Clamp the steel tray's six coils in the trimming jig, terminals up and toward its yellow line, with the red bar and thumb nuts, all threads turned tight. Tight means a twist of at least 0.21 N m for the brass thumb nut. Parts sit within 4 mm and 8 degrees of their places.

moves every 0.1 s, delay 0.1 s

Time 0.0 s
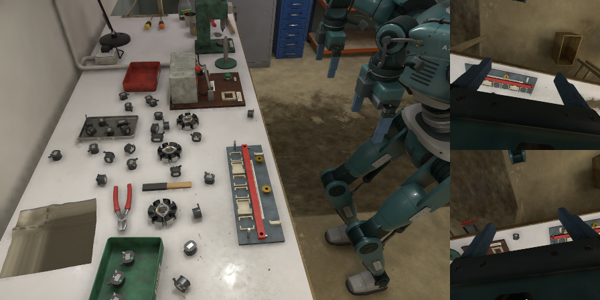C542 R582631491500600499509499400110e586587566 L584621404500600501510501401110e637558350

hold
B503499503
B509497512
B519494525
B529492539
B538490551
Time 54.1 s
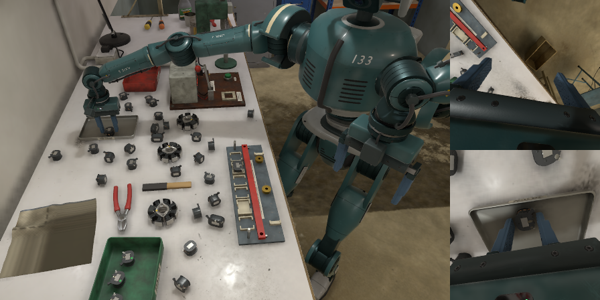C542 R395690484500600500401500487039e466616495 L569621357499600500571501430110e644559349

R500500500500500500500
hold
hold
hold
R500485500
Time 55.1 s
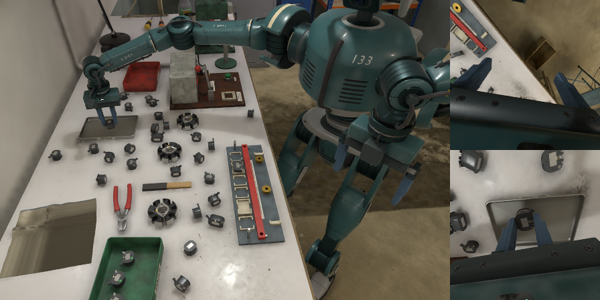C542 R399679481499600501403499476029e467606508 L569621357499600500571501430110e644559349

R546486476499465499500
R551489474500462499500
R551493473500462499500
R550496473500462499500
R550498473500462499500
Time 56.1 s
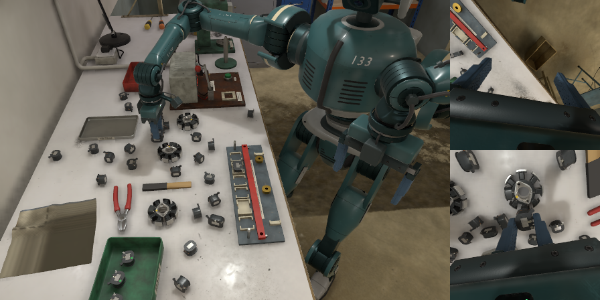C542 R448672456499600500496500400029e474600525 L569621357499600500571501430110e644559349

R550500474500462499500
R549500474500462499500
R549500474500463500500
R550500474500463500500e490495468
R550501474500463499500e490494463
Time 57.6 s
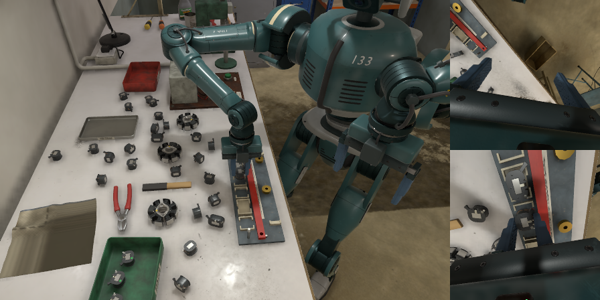C542 R513684422500600500600500508029e467603476 L569621357499600500571501430110e644559349

hold
R500500500
hold
R501502499
R501504498
R501505499
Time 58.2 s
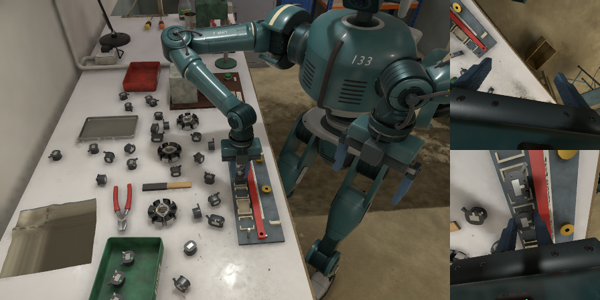C542 R513685422500600499600500508029e467603476 L569621357499600500571501430110e644559349

R500505499
R500505500
R500505500
R500505500
R500505500
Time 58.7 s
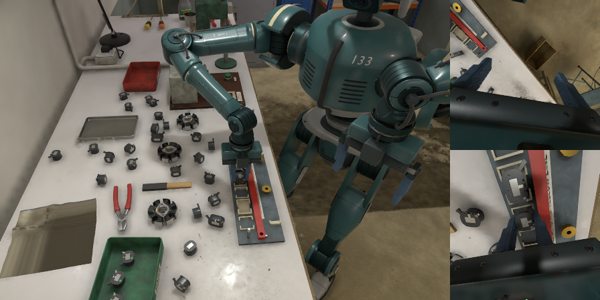C542 R513688422500600499600500508029e467605475 L569621357499600500571501430110e644559349

hold
hold
R500500500
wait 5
R500500500500500500510
R500500500500500500506
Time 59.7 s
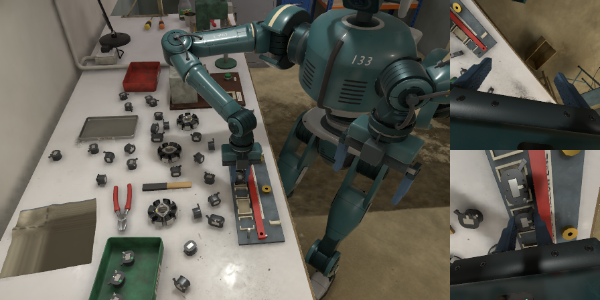C542 R513689422500600499600500508029e467606475 L569621357499600500571501430110e644559349

hold
hold
hold
hold
R500486500
R499471502500502500500
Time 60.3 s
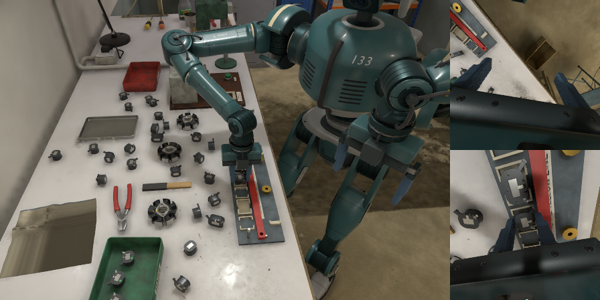C542 R513689422500600499600500508035e467606475 L569621357499600500571501430110e644559349

R492461507500511500500
R485459513500521500500
R480459518500529500500
R477462520501533500500
R475462521501535500500
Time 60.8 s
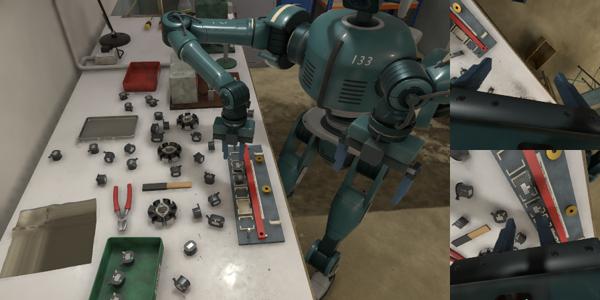C542 R505666429500600499595500470035e466595492 L569621357499600500571501430110e644559349

R475463521501535500500e505485540
R476463522500535500500e508487539
R476463522500534500500e509490539
R476463522501534500500
R476465520501533500500
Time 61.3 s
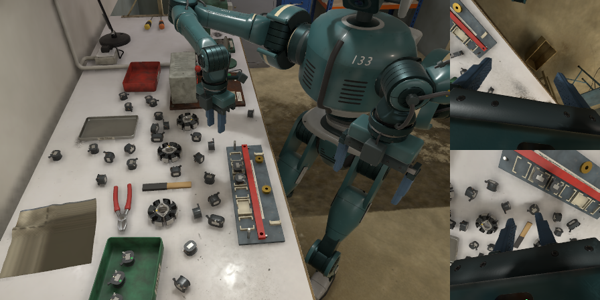C542 R493648439500600499564499423035e469590509 L569621357499600500571501430110e644559349

R481472516501526500500
R487480511500519500500
R493490505500510500500
hold
hold
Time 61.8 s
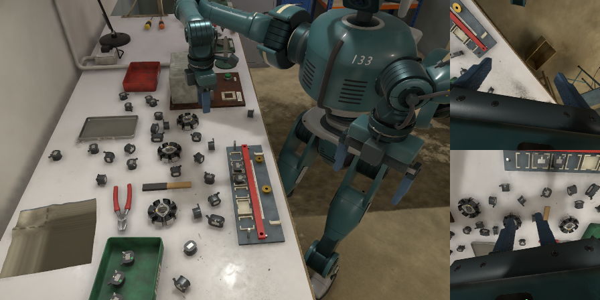C542 R486637445500600500533500406035e472589519 L569621357499600500571501430110e644558349

hold
hold
B500503494
B499507483
B499513469
B498518457
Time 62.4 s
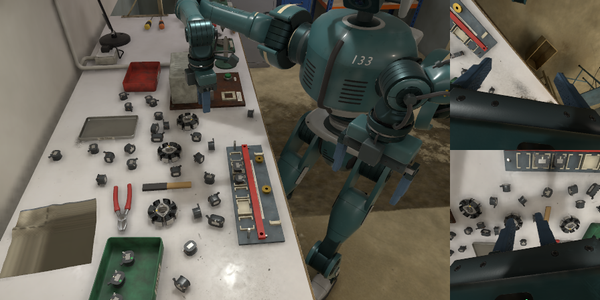C542 R487638446500600500532500405035e474589521 L568621357499600500570501428110e643558347

B498523446
B498526437
B498529430
R500500500 B498531425
B499533422
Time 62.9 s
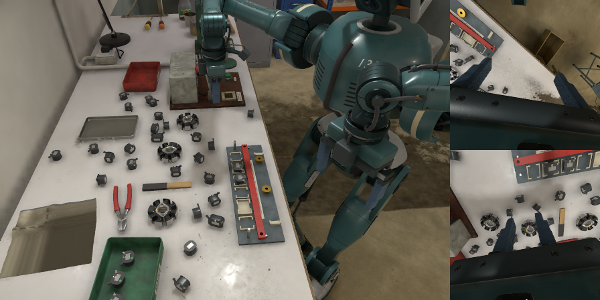C542 R495638459500600500512500401035e498589535 L557621356499600500554501416110e628558331

B499533420
B498533421
B498531424
B498529429
B499526437
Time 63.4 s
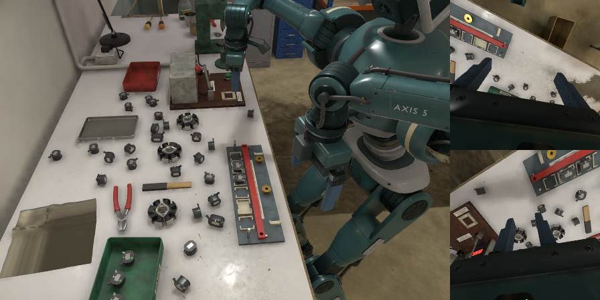C542 R511637474500600500484500401035e535589546 L541621357500600500528500404110e603558314

B499522446
B499517458
B498513469
B499508482
hold
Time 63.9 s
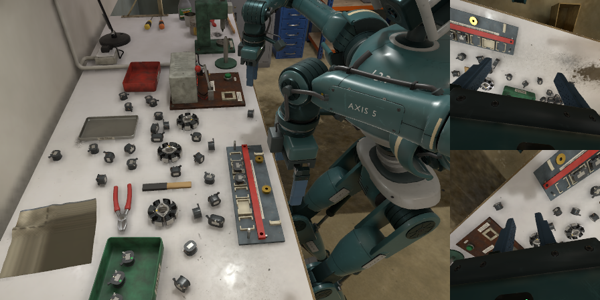C542 R523638482500600500465500406035e561589547 L531621361500600500510501400110e583558307

hold
hold
hold
hold
hold
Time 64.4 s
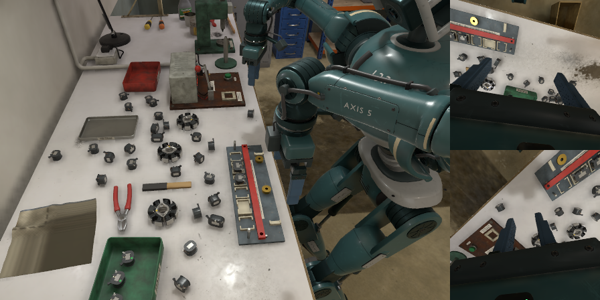C542 R524637482500600500465500406035e561589548 L531621361500600501509501400110e583558307

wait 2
L499499497500498500500
L498498493501496500500
L497497487502492501500
L496496481503489501500e515505491
L495494475504485502500e519506490
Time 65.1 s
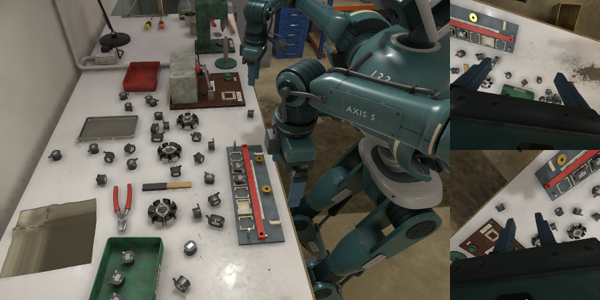C542 R524638482500600500465500406035e561589547 L530621357499600502517503402110e586560304

L496494470505482502500e522509488
L497496465506479501500e524514486
L498498462508477500500e525519485
L499500460510475500500e526524484
L501504460512475499500e526528484
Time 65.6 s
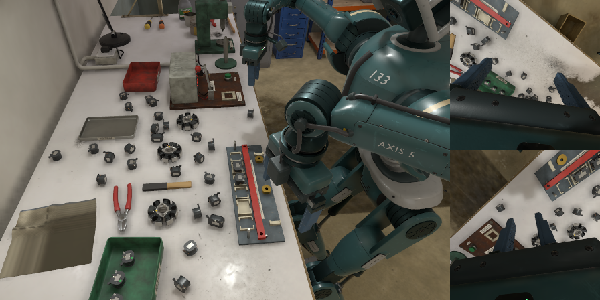C542 R524638482500600500465500406035e561589547 L528618342495599512547513413110e596566298

L503509462514475498500e524533485
L504516464516475496500e521538486
L503522469517476494500e516543487
L501527477518478493500e511548489
L499533486519480492500e504551492
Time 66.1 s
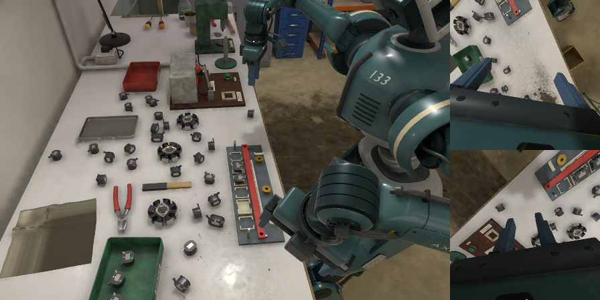C542 R524637482500600500465500406035e561589548 L529624323490593534580528448110e608585290

L494537495519483490500
L489539506518487489500e486552499
L484541516517490488500e478548503
L477538526514493489500e469546507
L471535535511497490500e460544512
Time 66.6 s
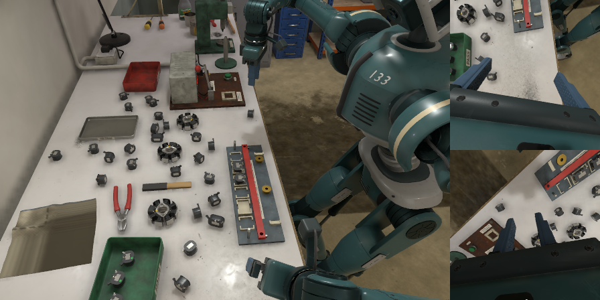C542 R524638482500600500465500406035e561589547 L524645323493577563596522484110e600617290

L468529542507500491500e457534515
L467524547504502492500e454528519
L468519549501503494500e453521521
L470514550498504495500e454514523
L473509549496505496500e456507524
